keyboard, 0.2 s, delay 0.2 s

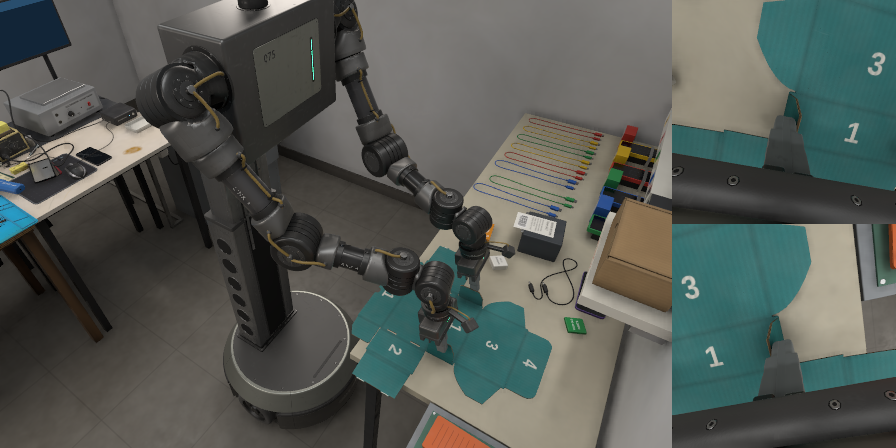R 232 935 581, 18 97 -12, -55 0 -83, 0. L 352 935 761, 19 97 -13, -55 0 -84, 0. Base. Camera 997, -2 68 74, 100 2 0

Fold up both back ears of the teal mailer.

R> d8 f12 w11 L> a8 f12 s12
